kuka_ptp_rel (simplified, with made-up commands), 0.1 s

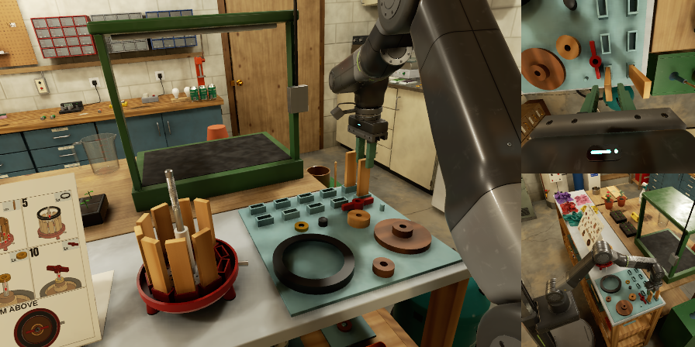R joints 13 54 53 0 73 -104, 676 -210 132, 0 0 -100, 100 1 0, 34. Torso joints 514. Base. Camera -14 273 471, 88 -24 -41, -29 -96 -7

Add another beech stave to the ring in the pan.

; hold
